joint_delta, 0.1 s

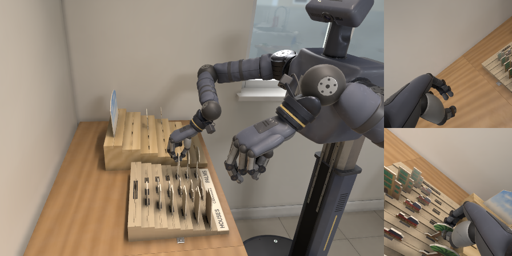R joints 70 39 -91 114 30 -82 91, 532 -130 944, 6 0 -100, 98 -18 6, 0, tips 15 39 124, 23 54 125, 6 54 125, -10 43 56, -22 41 51. L joints 88 72 -62 107 81 -81 25, 528 351 1203, 0 0 -100, -99 17 0, 19, tips 15 -30 124, 24 -64 125, 7 -64 125, -10 -40 66, -21 -39 60. Torso joints 762. Base. Camera 807 781 1549, -30 -84 -45, -95 31 6

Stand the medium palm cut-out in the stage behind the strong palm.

R518502496508516494502505t500497500i500503500m500504500r500500500l501499501 L500500500500500500500500t500500500i500501500m500500500l499500500 B500500500
